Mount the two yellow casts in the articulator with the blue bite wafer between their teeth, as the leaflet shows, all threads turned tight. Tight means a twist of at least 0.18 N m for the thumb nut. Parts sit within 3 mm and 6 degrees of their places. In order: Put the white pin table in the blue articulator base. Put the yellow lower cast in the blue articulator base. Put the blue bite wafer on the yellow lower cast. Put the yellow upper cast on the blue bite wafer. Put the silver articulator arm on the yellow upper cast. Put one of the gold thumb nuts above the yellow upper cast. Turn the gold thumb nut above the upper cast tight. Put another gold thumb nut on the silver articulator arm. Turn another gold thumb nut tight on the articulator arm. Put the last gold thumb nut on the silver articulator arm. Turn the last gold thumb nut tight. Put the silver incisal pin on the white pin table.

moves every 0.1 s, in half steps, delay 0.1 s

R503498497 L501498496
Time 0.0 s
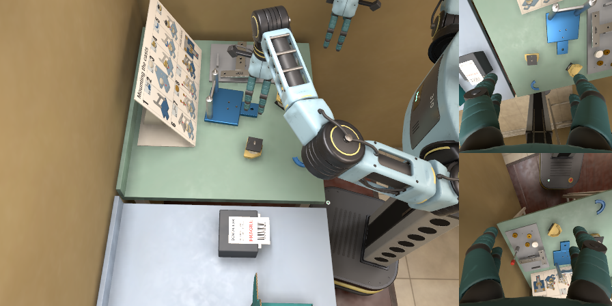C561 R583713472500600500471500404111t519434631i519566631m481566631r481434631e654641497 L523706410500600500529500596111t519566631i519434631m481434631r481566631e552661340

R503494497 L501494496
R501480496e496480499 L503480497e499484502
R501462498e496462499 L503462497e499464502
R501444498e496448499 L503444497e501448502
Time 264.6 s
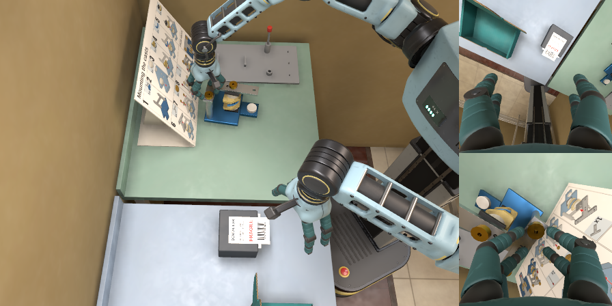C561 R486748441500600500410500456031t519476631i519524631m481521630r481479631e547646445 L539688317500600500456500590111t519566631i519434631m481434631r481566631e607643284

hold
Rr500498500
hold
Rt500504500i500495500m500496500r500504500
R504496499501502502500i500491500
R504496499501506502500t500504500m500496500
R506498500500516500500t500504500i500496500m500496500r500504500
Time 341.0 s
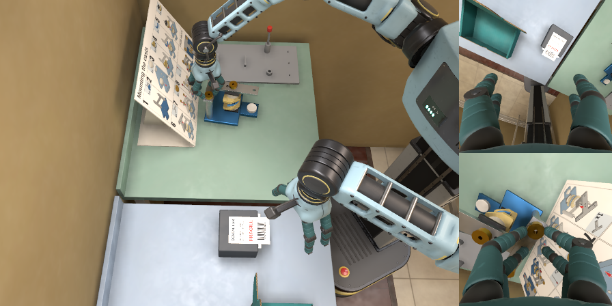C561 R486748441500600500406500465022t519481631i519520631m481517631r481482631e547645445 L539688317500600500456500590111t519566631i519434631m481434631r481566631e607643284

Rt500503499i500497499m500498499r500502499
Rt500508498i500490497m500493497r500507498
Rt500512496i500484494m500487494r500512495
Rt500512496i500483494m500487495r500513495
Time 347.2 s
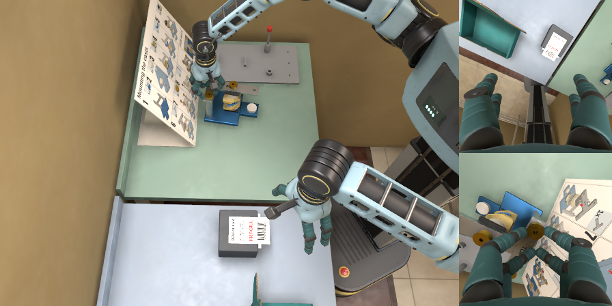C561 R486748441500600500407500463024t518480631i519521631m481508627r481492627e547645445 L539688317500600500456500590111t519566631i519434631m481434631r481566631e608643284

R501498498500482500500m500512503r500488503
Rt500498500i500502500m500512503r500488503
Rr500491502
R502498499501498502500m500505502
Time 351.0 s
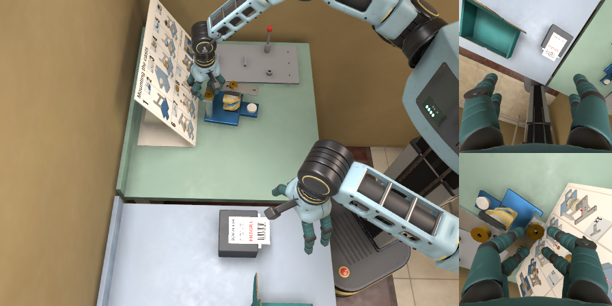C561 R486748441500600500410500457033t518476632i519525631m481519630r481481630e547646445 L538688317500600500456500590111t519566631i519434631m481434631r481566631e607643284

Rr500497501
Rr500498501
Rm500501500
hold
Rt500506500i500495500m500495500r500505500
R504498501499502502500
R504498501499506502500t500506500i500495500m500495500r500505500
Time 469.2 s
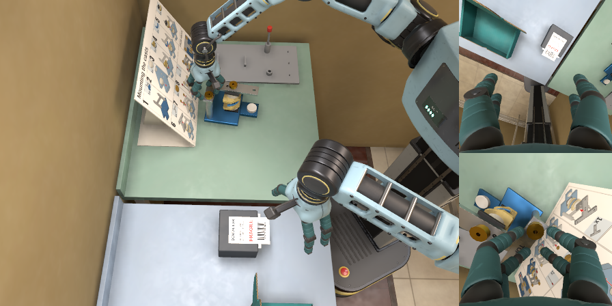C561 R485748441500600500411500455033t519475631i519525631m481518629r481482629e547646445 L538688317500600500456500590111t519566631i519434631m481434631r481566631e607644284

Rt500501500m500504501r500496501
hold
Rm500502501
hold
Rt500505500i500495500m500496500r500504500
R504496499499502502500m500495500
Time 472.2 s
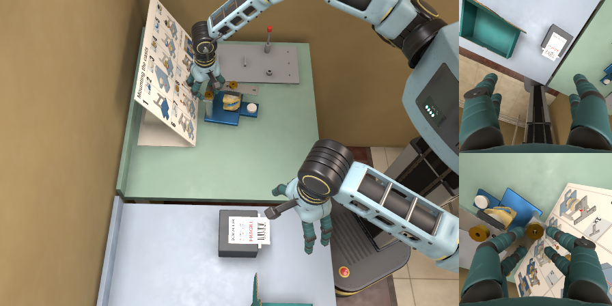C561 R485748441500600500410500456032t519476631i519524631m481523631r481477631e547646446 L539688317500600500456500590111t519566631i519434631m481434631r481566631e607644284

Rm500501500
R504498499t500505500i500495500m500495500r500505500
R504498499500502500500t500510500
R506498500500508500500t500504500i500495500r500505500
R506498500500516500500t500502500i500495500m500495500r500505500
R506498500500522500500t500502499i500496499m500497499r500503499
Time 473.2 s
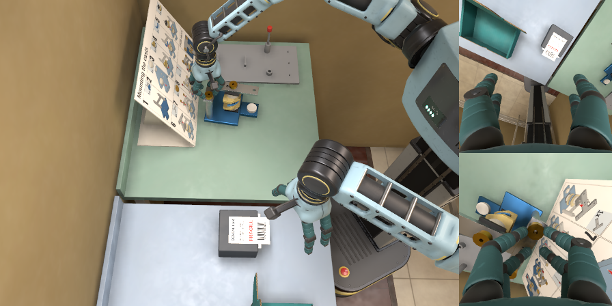C561 R486748441500600500406500466020t519482631i519519631m481512629r481488629e547646446 L538688317500600500456500590111t519566631i519434631m481434631r481566631e607644284

hold
R502498499
hold
Rt500505499i500493498
Rt500502500i500498500
R502498499500496500500t500499500i500501500m500501500r500499500
R502498499500490500500t500497500i500503500m500503500r500497500
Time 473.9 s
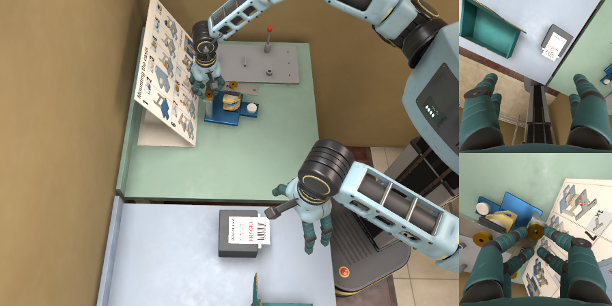C561 R486748441500600500406500466022t519481631i519520631m481510628r481490628e547646446 L539688317500600500456500590111t519566631i519434631m481434631r481566631e607644284

R501498498500482500500t500495500i500505500m500506501r500494501
R501498498502480501500t500494500i500505500m500510502r500490502
R501498498500482500500t500497500i500503500m500510502r500490502
R502498499500488500500i500501500m500508502r500491502
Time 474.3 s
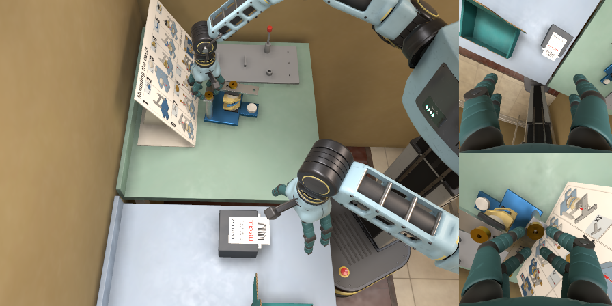C561 R486748441500600500410500456032t519476631i519524631m481518630r481482630e547646446 L538688317500600500456500590111t519566631i519434631m481434631r481566631e607644284

Rm500506501
hold
hold
R502496499500502500500t500505500i500494500m500496501r500504501
R504496499499506502500
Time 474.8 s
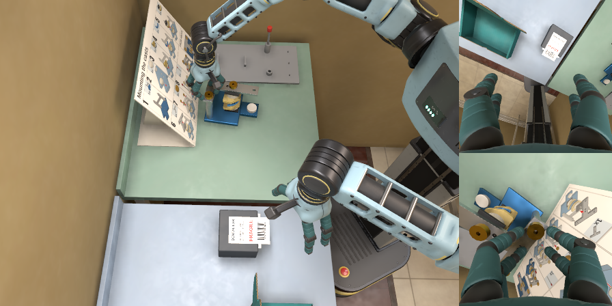C561 R486748441500600500411500454032t519476631i519525631m481523631r481477631e547647446 L539688317500600500456500590111t519566631i519434631m481434631r481566631e607644284

R506496500499516502500t500505500i500494500m500496500r500505500
R508498500502524501500t500505500i500494500m500495500r500506500
R506498500502522501500t500502499i500496499m500496499r500504499
R506498500500514500500t500506498i500490496m500491497r500509497
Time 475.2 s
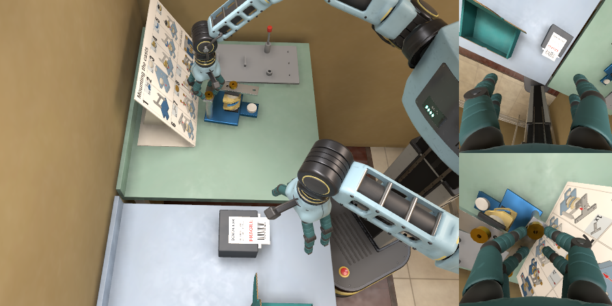C561 R486748441500600500407500463022t519481631i519520632m481518631r481483631e547646446 L539688317500600500456500590111t519566631i519434631m481434631r481566631e607644284

Rt500509496i500484493m500486494r500513494
Rt500510496i500483493m500486494r500514494
Rt500511496i500482493
hold
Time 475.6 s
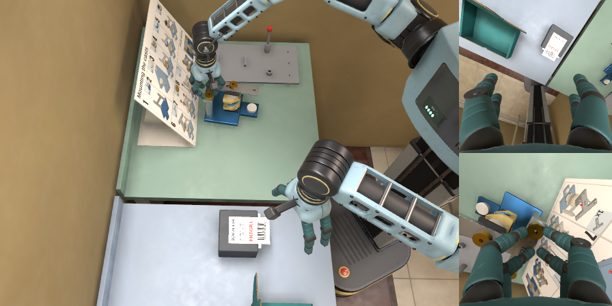C561 R486749441500600500406500466020t519482630i519518631m481507627r481493627e547646446 L538688317500600500456500590111t519566631i519434631m481434631r481566631e607644284

Rm500495498
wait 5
R504494501
hold
hold
Rt500508498i500487496m500496499r500504499
R504496499500496500500t500503500i500495499m500499500r500501500
R502496499500490500500t500499500i500501500m500501500r500499500
R502496499500482500500t500497500i500503500m500503500r500497500
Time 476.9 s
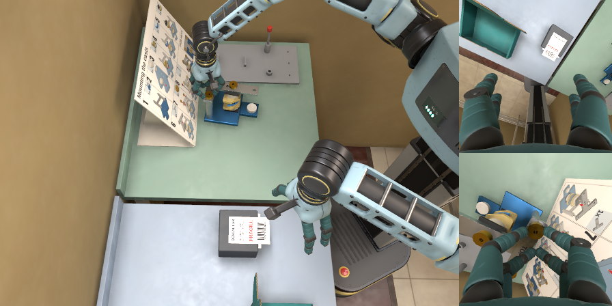C561 R486748441500600500406500465021t519482631i519519631m481507627r481494628e547645446 L539688317500600500456500590111t519566631i519434631m481434631r481566631e608643284

R501496498500480500500t500495499i500505499m500505500r500495500
R501498498500480500500t500494500i500505499m500511502r500488502
Rt500497501m500512503r500487503
Rt500499501i500501500m500511503r500489503
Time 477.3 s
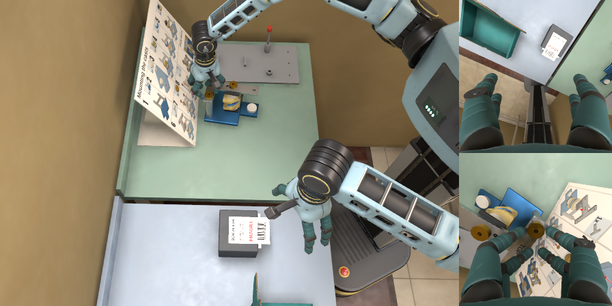C561 R486748441500600500411500455031t519476631i519524631m481514628r481486628e547646446 L539688317500600500456500590111t519566631i519434631m481434631r481566631e607643284

Rr500493502
Rm500505501r500496501
hold
Rr500498500
hold
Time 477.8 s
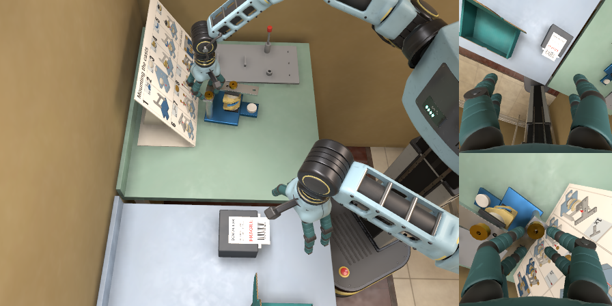C561 R486748441500600500411500454032t519476631i519524631m481523631r481477631e547646446 L539688317500600500456500590111t519566631i519434631m481434631r481566631e607644284

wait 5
R505498497500502500500t500506499i500490500m500496500r500504500
R504498499500506500500
R506498500500516500500t500506500i500495500m500496500r500504500
R508498500500524500500t500502500i500501499m500496500r500504500
R508498500500522500500t500499500i500502499m500496500r500504500
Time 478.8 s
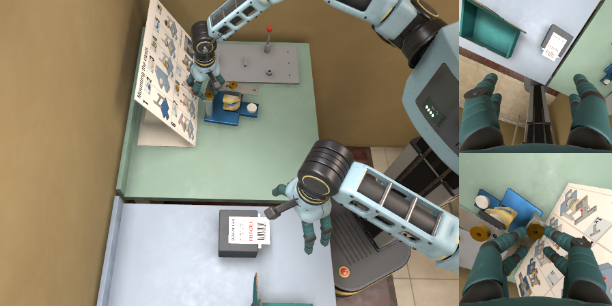C561 R486748441500600500410500457023t519481631i519520632m481520631r481480631e547646446 L538688317500600500456500590111t519566631i519434631m481434631r481566631e607644284

R506498500500514500500m500496501r500504501
Rt500501500i500499500m500501500r500500501
Rt500506499i500492498m500495498r500505498
Rt500510497i500486496m500489495r500511495
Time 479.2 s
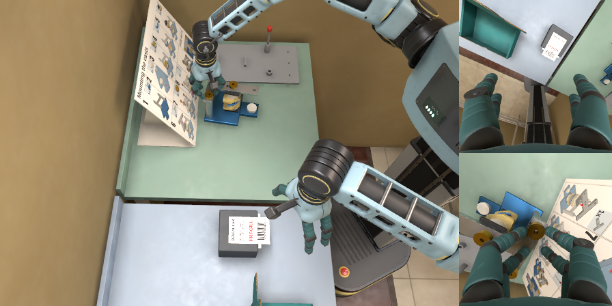C561 R486748441500600500406500467024t519481631i519521631m481517631r481483631e547646446 L539688317500600500456500590111t519566631i519434631m481434631r481566631e607644284

Rt500512496i500482494m500485494r500515493
hold
Rt500511496i500483494r500507497
hold
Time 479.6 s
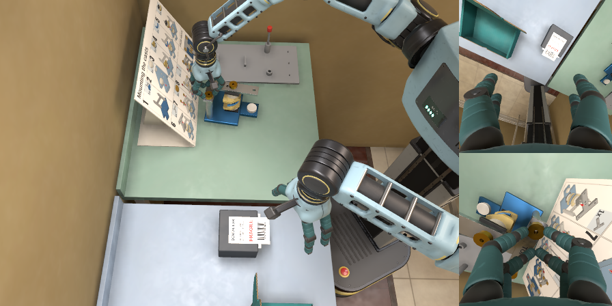C561 R486748441500600500406500467019t519483631i519519631m481506627r481494627e547646446 L539688317500600500456500590111t519566631i519434631m481434631r481566631e607644284

Rt500508497i500487496m500497499r500503499
Rt500503499i500496499m500499500r500501500
R502496499501496502500t500499500i500501500m500501500r500499500
R501498498501490502500t500497500i500503500m500503500r500497500
R501498498500482500500t500495500i500505500m500505500r500495500
R501498498500480500500t500494500i500506500m500511502r500489502
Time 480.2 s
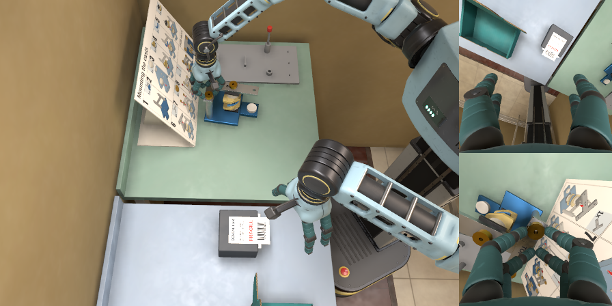C561 R486748441500600500408500462026t519480631i519522631m481509627r481491627e547646446 L539688317500600500456500590111t519566631i519434631m481434631r481566631e607644284

R501498498500480500500i500503500m500512503r500488503
Rt500498500i500501500m500511503r500489503
Ri500499500m500508502r500492502
R504498499500498500500
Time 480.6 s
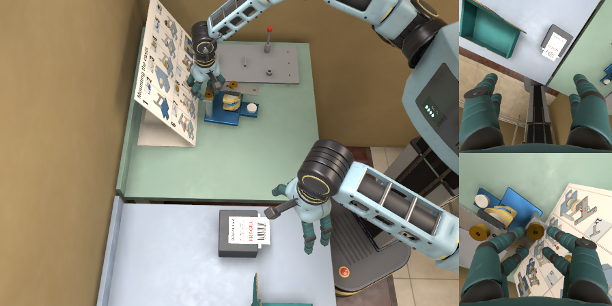C561 R485748441500600500411500454033t519476631i519525631m481521630r481479630e547646446 L538688317500600500456500590111t519566631i519434631m481434631r481566631e607644284

Rm500503501r500497501
Ri500499500
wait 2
R504496499500504500500t500510500i500495500m500495500r500504500
R504496499500508500500
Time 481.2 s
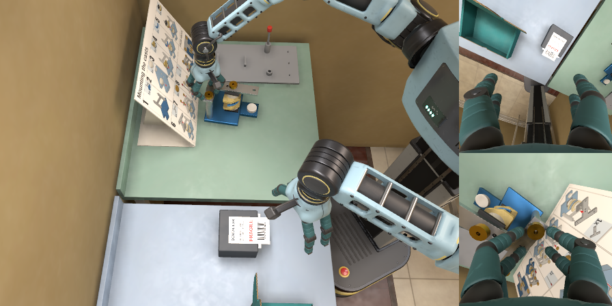C561 R486749441500600500411500454032t519476631i519524631m481524631r481476631e547646446 L538688317500600500456500590111t519566631i519434631m481434631r481566631e607644284

R506496500500516500500t500504500i500495500r500505500
R506496500500524500500t500499500i500499500m500495500r500504500
R506498500500522500500m500495500r500504500
R504498499500516500500r500504500
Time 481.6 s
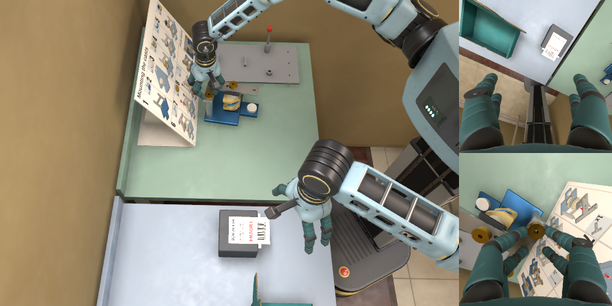C561 R486748441500600500407500463024t519481631i519521631m481518631r481481631e547646445 L539688317500600500456500590111t519566631i519434631m481434631r481566631e607644284

Rt500505499i500493499m500496499r500504499
Rt500509497i500487496m500491496r500510496
Rt500513496i500482494m500486494r500514494
Rm500488495
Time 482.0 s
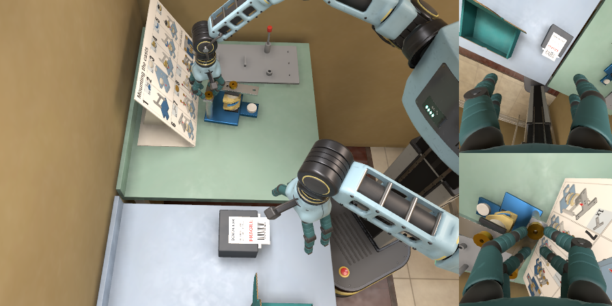C561 R486748441500600500405500468020t519482631i519519631m481511629r481488629e547646445 L539688317500600500456500590111t519566631i519434631m481434631r481566631e607644284

Rt500512496i500483494
Rr500505498
hold
Rt500509497i500487495m500497498r500504498
R504496499500498500500t500503500i500496499m500499500r500501500
R502496499500494500500t500499500i500501500m500501500r500499500
R502496499500488500500t500497500i500503500m500503500r500497500
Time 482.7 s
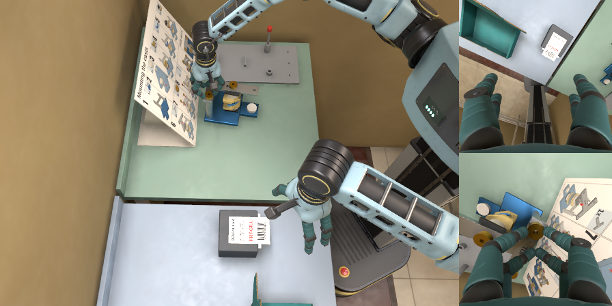C561 R486748441500600500406500467021t519482631i519519631m481507627r481493627e547646445 L539688317500600500456500590111t519566631i519434631m481434631r481566631e607644284

R501498498500484500500t500495499i500505499m500505500r500495500
R501498498500482500500t500494499i500506499m500512502r500489502
R501498498499482502500t500496500i500503500m500513503r500488503
Rt500499500m500511503r500489503
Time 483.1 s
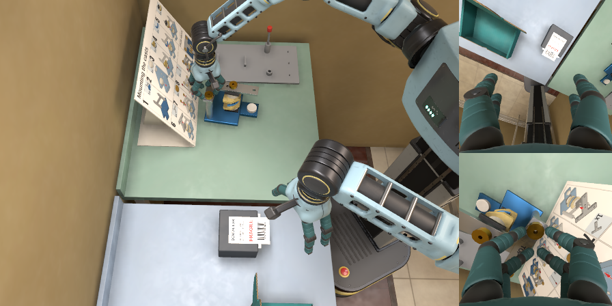C561 R486748441500600500409500458031t519476630i519524631m481513628r481486628e547646446 L539688317500600500456500590111t519566631i519434631m481434631r481566631e607644284

Rm500507502
Ri500499500m500504501r500495501
Rm500503501r500497501
hold
